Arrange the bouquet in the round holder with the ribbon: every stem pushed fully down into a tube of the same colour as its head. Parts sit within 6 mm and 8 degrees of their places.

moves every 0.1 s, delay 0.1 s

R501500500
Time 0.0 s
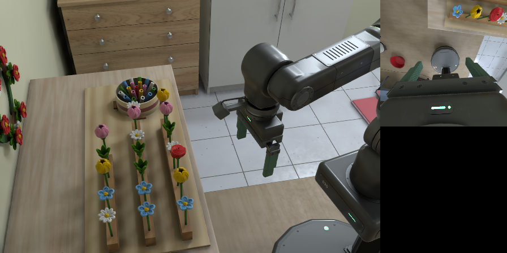C544 R535671403500600500462500593110e620590432

B501498499
B503492498
R500499501 B507483496
B510475493
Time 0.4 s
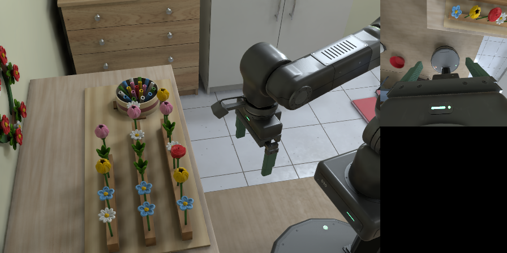C544 R533671406500600500463500593110e617590435

B513467491
B515460489
B518453487
B520448485
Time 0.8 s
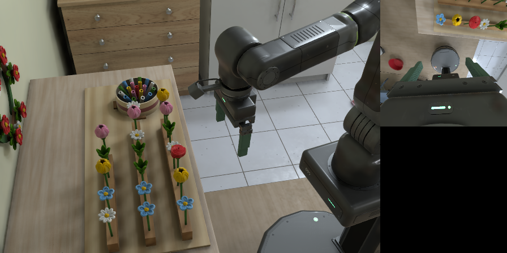C544 R519671423500600500466500594110e605590449

B522443484
B523439484
B525436483
B525435482
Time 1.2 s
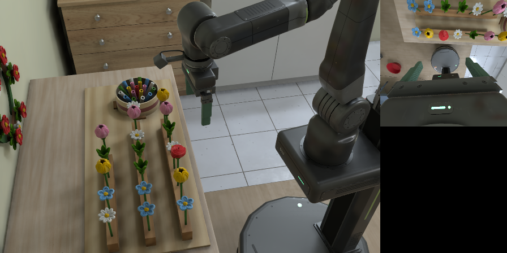C544 R499671450500600500471500596110e586590472

R500500501 B525434482
B525434482
B525436482
B523439483
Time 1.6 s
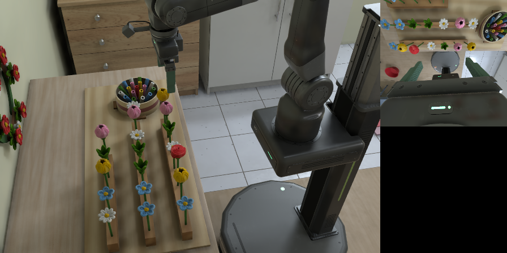C544 R479672481500600500476500597110e567590497

B522442484
B520446485
B519452487
B516459489
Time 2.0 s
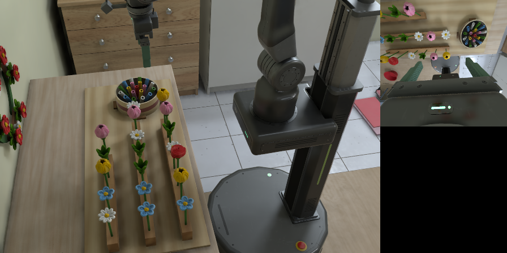C544 R463672507500600500480500598110e552590520

B513466491
B510474492
B508482495
B504490497
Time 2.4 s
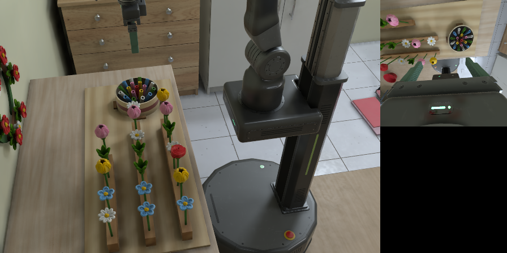C544 R456671521500600500483500598110e545590531

hold
hold
hold
hold
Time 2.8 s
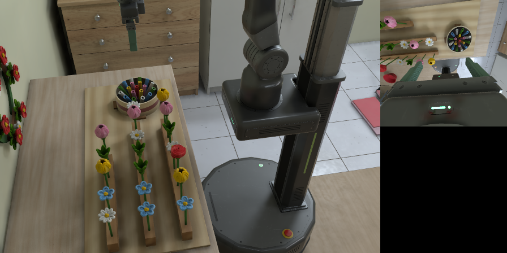C544 R456671521500600500483500599110e545590532

hold
R501501500
R501508500e500508500
R501516500e500517500
R501522500e500522500
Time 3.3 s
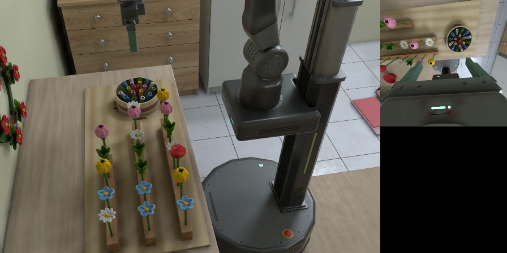C544 R456674521500600500483500599110e545593532

R500522500e500522500
R500520500e500521500
R501513501e501517500
R501505501
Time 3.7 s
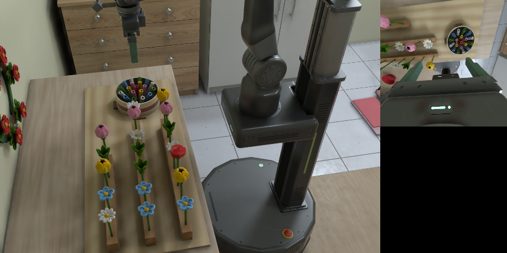C544 R456683521500600500483500599110e545602532

hold
hold
hold
hold
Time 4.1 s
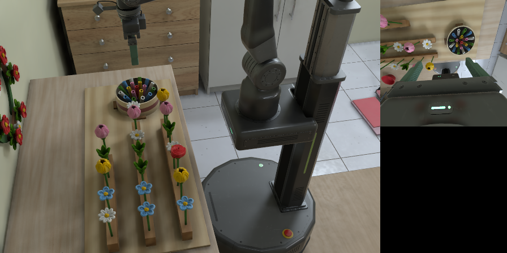C544 R456684521500600500483500599110e545602532

R504497492500500500460
R509494481500500500460
R514496468500500500460
R519502457500500500460
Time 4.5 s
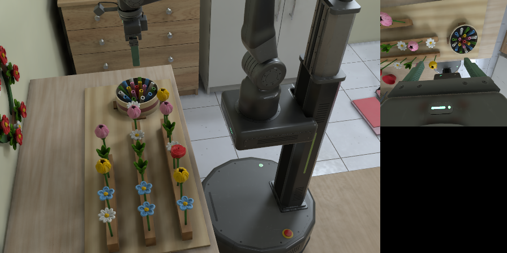C544 R459682514500600500483500599080e547602531

R521507451500500500477
R522510450
R522511450
R522511450
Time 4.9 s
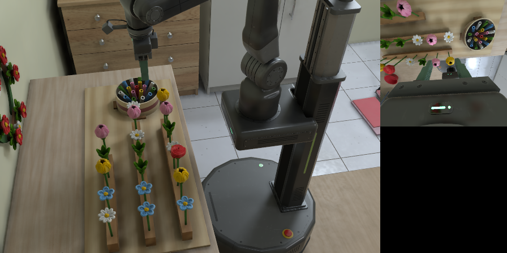C544 R468686492500600501483499599057e549602528

R522511450
R522510450
R522509450
R522508449
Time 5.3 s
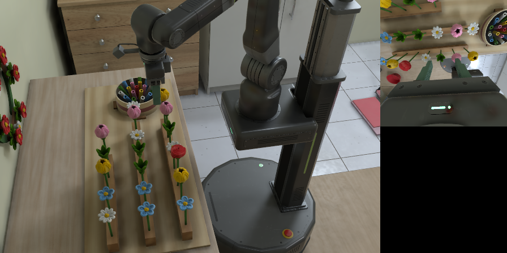C544 R478691471500600501483499599057e548603522

R522507449
R522506450
R520504454
R518503460
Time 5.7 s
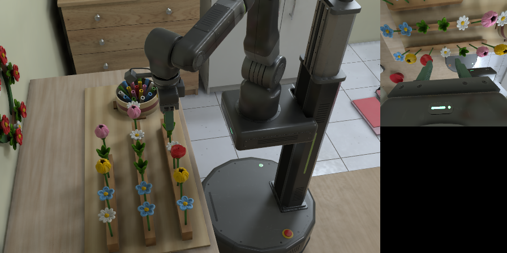C544 R487693449500600501483499599057e547605513

R513505472
R508507483
R503504493
hold
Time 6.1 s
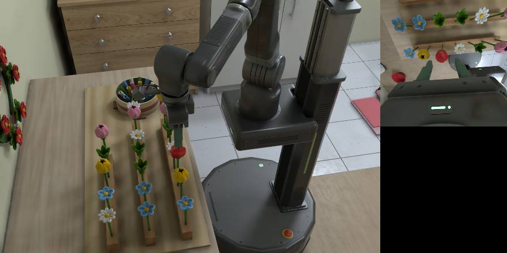C544 R491696440500600501483499599057e546606508

hold
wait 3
R501499502
hold
hold
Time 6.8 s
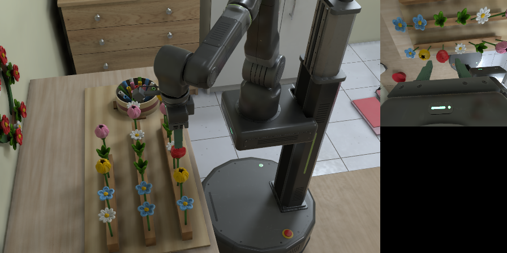C544 R491696440500600500483500599057e546606508

hold
R501506500
R502513499
R503516499
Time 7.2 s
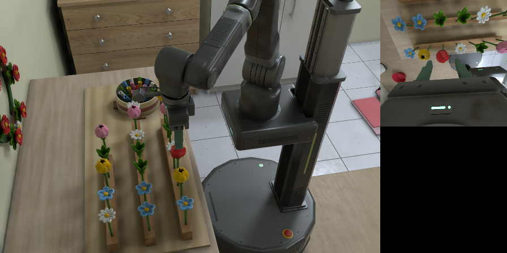C544 R491698440500600500483500599057e546606507

R502516500
R501518500
R501520501
R501519501
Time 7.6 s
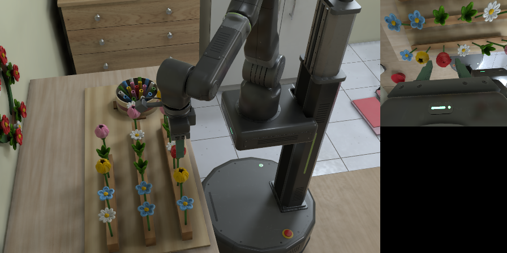C544 R492706440500600501483500599057e545608504

R500517501
R500510501
R500503502
hold
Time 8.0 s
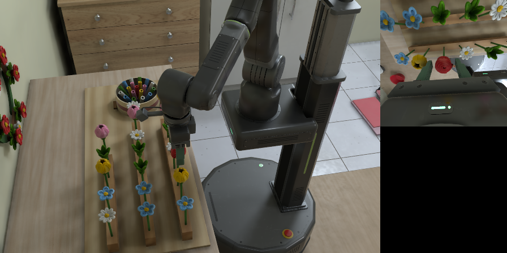C544 R492711440500600500483500599057e544608502

R501499501499500500476
hold
hold
hold
